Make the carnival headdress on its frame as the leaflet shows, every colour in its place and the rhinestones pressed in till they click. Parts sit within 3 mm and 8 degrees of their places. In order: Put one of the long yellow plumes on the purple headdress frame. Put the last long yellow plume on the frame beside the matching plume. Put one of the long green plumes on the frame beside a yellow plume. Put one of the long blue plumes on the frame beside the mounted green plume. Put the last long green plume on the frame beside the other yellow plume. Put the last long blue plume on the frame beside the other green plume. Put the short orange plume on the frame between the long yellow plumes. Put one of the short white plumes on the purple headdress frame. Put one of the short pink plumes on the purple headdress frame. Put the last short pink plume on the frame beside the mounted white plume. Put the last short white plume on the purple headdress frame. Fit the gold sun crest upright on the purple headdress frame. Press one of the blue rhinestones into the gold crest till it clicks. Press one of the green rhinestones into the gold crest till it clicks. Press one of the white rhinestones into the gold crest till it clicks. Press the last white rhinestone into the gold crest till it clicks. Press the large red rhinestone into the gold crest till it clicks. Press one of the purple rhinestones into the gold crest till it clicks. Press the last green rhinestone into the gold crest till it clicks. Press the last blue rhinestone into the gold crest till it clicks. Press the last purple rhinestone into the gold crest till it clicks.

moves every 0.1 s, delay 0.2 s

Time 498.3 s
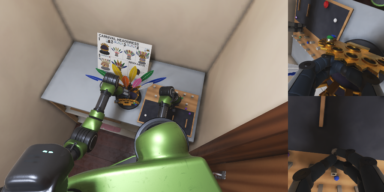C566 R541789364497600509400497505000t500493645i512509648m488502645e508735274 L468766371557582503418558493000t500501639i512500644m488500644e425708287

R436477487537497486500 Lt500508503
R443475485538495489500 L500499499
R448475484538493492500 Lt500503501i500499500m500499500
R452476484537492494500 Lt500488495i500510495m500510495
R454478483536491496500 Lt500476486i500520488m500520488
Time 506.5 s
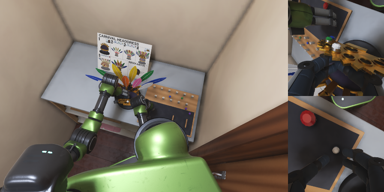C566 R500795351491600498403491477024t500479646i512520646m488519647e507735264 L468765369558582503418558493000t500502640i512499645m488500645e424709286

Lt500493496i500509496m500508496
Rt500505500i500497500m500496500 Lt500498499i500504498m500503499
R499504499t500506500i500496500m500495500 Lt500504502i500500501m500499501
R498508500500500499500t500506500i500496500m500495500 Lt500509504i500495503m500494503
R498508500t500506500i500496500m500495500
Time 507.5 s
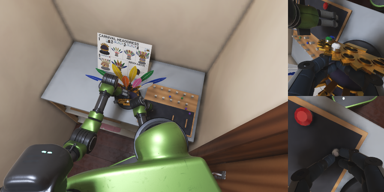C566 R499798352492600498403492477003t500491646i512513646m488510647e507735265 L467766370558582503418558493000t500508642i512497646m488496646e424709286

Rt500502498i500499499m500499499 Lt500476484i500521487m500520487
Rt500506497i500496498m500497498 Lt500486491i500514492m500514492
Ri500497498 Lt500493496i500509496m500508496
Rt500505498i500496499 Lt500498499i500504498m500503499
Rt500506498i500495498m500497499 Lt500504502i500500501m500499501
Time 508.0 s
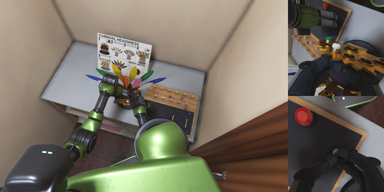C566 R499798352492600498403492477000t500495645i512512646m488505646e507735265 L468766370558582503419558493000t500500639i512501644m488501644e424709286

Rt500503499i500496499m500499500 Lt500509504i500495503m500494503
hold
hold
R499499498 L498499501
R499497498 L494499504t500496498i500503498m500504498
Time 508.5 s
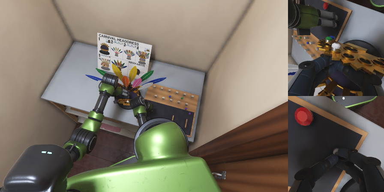C566 R499798352492600498403492477000t500495645i512512647m488506646e507735265 L467766369558582503418558493000t500508642i512497647m488496647e424709286

R499495499 L489499504t500482490i500514492m500515492
R500491499 L485499502t500472482i500523485m500524485
R500483499 L485499500t500476484i500520487m500520487
R500476498 L488499499t500486491i500513492m500513492
R496479498505499499500 L492499498t500493496i500508496m500508496
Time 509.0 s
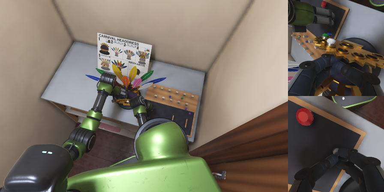C566 R499795351492600498403492477000t500495645i512512647m488506646e507735264 L463765371558582503419558493000t500500638i512502643m488502643e422708287

R491487496511497497500 Lt500498499i500503499m500503499
R484493494522494495500 Lt500504502i500499501m500498501
R478495493530491493500 L500499499t500509504i500494503m500494503
R474495494536489492500t500504498i500495498m500498499
R472494495539488492500t500505498m500497499
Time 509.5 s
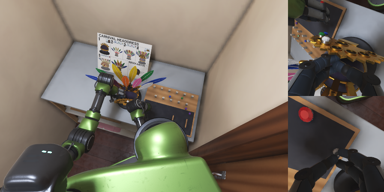C566 R495790351497598519404503471000t500495645i512512647m488506646e512734254 L461766371558582503418558493000t500503640i512499645m488499645e422709287

R471491497540487493500t500506497i500494497m500496498 Lt500504502
R470489498539487493500t500507496i500493497m500496498 Lt500489495i500509496m500509496
R469485499539488493500t500508496i500492497m500496498 Lt500476486i500520489m500520489
R467480499540489493500t500508496m500496498 Lt500472481i500524485m500524485
R465474499541491493500 Lt500482488i500517489m500517489
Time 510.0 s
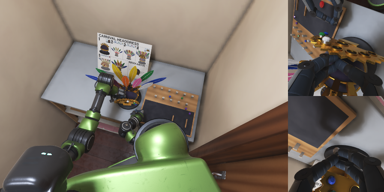C566 R484786351500575566412532465000t500496644i512512647m488504645e525731246 L461765371558582503418558493000t500505641i512499645m488499645e422709287

R463469498541493493500 Lt500490494i500510494m500510494
R464467497539495494500 Lt500496498i500505498m500505498
R467467496534497494500t500507497 Lt500501501i500501500m500501500
R473471497527499495500t500508496 Lt500507503i500496502m500496502
R479476499520500496500t500507497i500492497m500497499 Lt500509504i500494503m500494503
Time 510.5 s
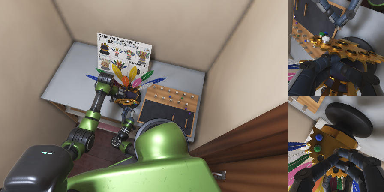C566 R469773351497524597420558483000t500496644i512512647m488504645e526732256 L461766371557582503418558493000t500501639i512501644m488501644e422709287

R489485507512500497500t500503499i500495498m500499500
R496493514505500499500m500500501 Lt500507503
R501498513 Lt500502501i500499500m500499500
R501500506499500500500t500503499m500499500 Lt500488495i500510495m500510495
Ri500496499m500499499 Lt500476486i500520488m500520488
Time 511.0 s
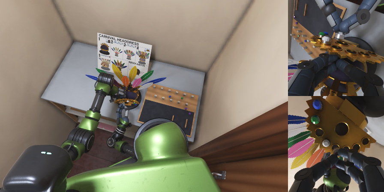C566 R462765355497502600423564497000t500495645i512512647m488505646e517734261 L461766371558582503418558493000t500509642i512495647m488495647e422709287

Lt500472481i500524485m500524485
Lt500481488i500517490m500517490
R500499499 L499499498t500490494i500510494m500510494
R500499502502498500500 L499499496t500496498i500505498m500505498
R500499504504496499500 L499499494t500501500i500501500m500501500
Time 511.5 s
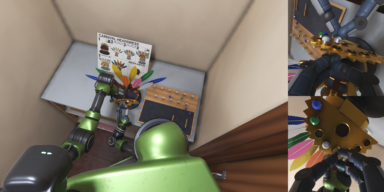C566 R462765355497503600423564496000t500495645i512512647m488505646e517734261 L461766371558582503418558493000t500500638i512502643m488502643e422709287

R500499505504496499500 L499499494t500507503i500496502m500496502
R500499504 L499499495t500509504i500494503m500494503
hold
R499499501 L500499497t500507503
hold
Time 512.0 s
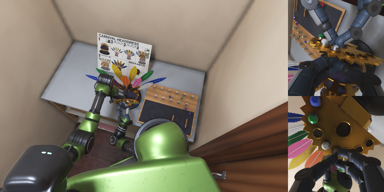C566 R462765357493499600424565496000t500495645i512512647m488505646e516734261 L461765370557582503418558493000t500504640i512499645m488498646e421710286

Lt500489495i500507496m500509495
Rt500504498i500495498m500498499 Lt500476486i500517489m500520488
Rt500505497 L500500498t500472481i500522486m500524485
Rt500506497i500494498m500497499 Lt500482488i500517490m500517490
R500499500t500510495i500491496m500494497 Lt500491495i500511494m500510495
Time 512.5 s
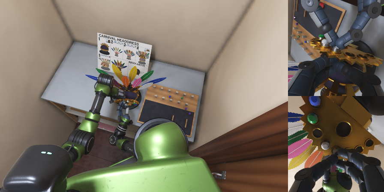C566 R462765357493499600424565496000t500496645i512512647m488505645e516734261 L461765370558582503419558493000t500500638i512500644m488501643e421710285

R501498502498497500500t500519488i500482492m500486493 Lt500496498i500506497m500505498
R502497503496495500500t500529479i500474486m500478487 L499499497t500502501i500502500m500501500
R502497504t500530478i500472485m500479487 L499500495t500507503i500497502m500496502
R501498505498498500500 L499500493t500509504i500495503m500494503
R500499505m500482489 L499500493i500496502
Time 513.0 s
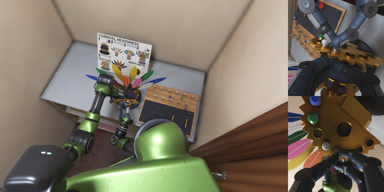C566 R463764358489502599424565490000t500497643i512514647m488500643e519734259 L461765370558582503419558493000t500502639i512499645m488500645e421710285

R499499506 L499501492t500507503
R499499506 Lm500499500
Lt500489495i500508496m500510495
R499499503 L501500495t500476486i500518489m500520488
R499500501 L501500497t500472481i500524484m500523485
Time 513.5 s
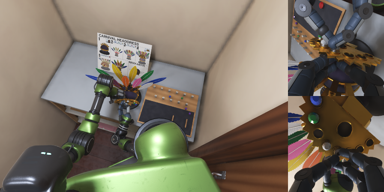C566 R463764358488503599425565489000t500498643i512514647m488500643e520734258 L461765369557582504418558493000t500509642i512497647m488496647e421711285

R499500500 L500500499t500482488i500518488m500517490
R499500500 L499500500t500491495i500512493m500510495
Lt500497499i500507497m500505498
Lt500503501i500502499m500501500
Lt500508503i500498501m500496502
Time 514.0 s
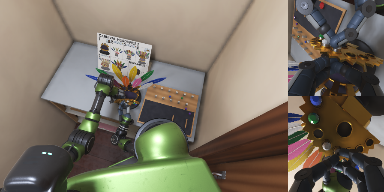C566 R463764358488503599424565489000t500498643i512514647m488499643e520734258 L461765370558582503419558493000t500500638i512500644m488501644e421710286

R499500499 Lt500510504i500496502m500494503
Li500496502
hold
R499499501 L500499496
R499499503 L500500494t500489495i500508496m500509496
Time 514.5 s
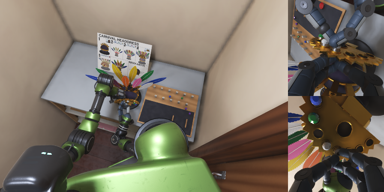C566 R463764358489503599424565490000t500498643i512514647m488499643e519734258 L461765370557582503418558493000t500508641i512497646m488496646e421710286

R500499506 L500500492t500476486i500518489m500520488
R500499508 L499500490t500472481i500523485m500524485
R500498509 L499501489t500483489i500518489m500517490
R500499510 L499501488t500492495i500513493m500510495
R500499510 Lt500498499i500509496m500505498
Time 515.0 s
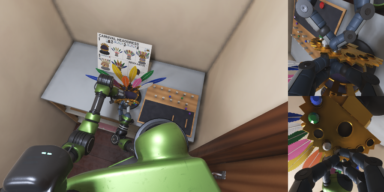C566 R463764359488503599425565489000t500498642i512515647m488500643e520734258 L461765369558582504419558493000t500498637i512499645m488502643e421711284

L499502489498501500500t500503502i500504498m500500501
L499502489t500509504i500499500m500496502
Lt500511504i500497501m500494503
Lm500494503
hold
Lt500497500i500504498m500502499
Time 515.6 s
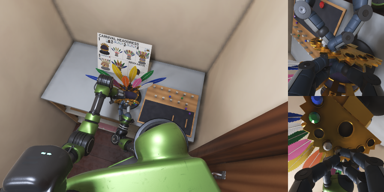C566 R463764359488503599425565489000t500499642i512516646m488499643e520734258 L461765369557582505419558493000t500505640i512497646m488499646e421712284

R499500509 L501501490t500482492i500515492m500515492
R498500506 L501501492t500472483i500524485m500524485
R498501502 L500501495t500477485m500520487
R498501500 L499501498t500487492i500517490m500513492
R498501498 L499501500t500494497i500511494m500508496
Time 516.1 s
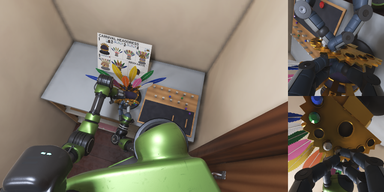C566 R463764358488503599425565489000t500499642i512516646m488499643e520734258 L461765369558582504419558493000t500499637i512499645m488502644e421711285

L499500500t500500499i500506497m500503499
Lt500505502i500502499m500499501
Lt500510504i500497502m500494503
hold
hold
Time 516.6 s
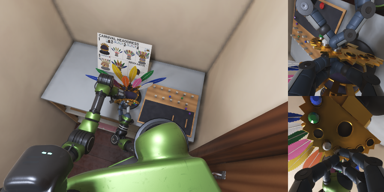C566 R463764358489503599424565490000t500498643i512514647m488499643e519734258 L461765370558582503419558493000t500502638i512499645m488500645e421710286

R499500498t500523484i500473487m500487492
Rt500505495i500489494m500504499 Lt500496499i500503498m500504498
R498500497t500481502i500508499m500522503 Lt500482491i500513492m500515492
R498500496t500473503i500515500m500524503 Lt500472482i500522485m500524485
R498500493502502500500t500474504i500518502m500525504 Lt500476485i500521487m500520487
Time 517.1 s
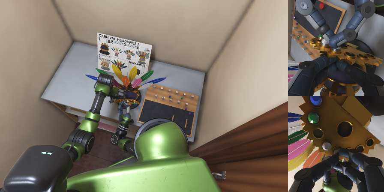C566 R463764358488503599425565489000t500496642i512513646m488502643e519734258 L461765370558582503419558493000t500507641i512498646m488498646e421710286

R498501490504504500500t500486501i500511501 Lt500486492i500514492m500513492
R497501484505504500500i500504500 Lt500493496i500509495m500508496
R500502480502503500500t500499500 Lt500498499i500504498m500503499
R512506484495504503500m500501500 Lt500504502i500500501m500498501
R529511492487506506500 Lt500509504i500495503m500494503
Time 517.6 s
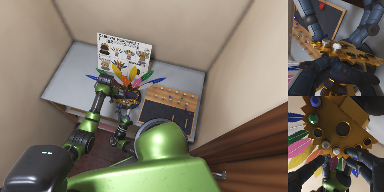C566 R462765355492499600424565494042t500470645i512529647m488528647e518734260 L461765370558582503419558493000t500500638i512501644m488501644e421710286

R545518498477509510500
R554522501469511512500
R553523500463512513500
R548521498461512512500 Lt500497498i500502499m500504498
R541519495461512511500 Lt500483491i500513493m500515492
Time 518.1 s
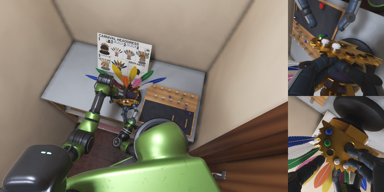C566 R479773352502528596416553487042t500470646i512529646m488529647e529731251 L461765370558582503419558493000t500508642i512497646m488496647e421710286

R536517492462513510500 Lt500472482i500522486m500524485
R533515489462513510500 Lt500477485m500520487
R532514487462514511500 Lt500487492i500514492m500513493
R533514483462515512500 Lt500493496i500509495m500508496
R533514480462516512500 Lt500499499i500504498m500503499
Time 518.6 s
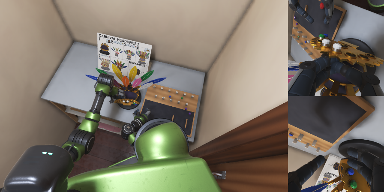C566 R495782350509574567406529480042t500470646i512529646m488529647e527730242 L461765370558582503419558493000t500500638i512501644m488502643e421710286

R532513477465515512500 Lt500504502i500499501m500498501
R530512476469514512500 Lt500509504i500495503m500494503
R527510477475512511500
R522510480481510508500
R514514487489506504500
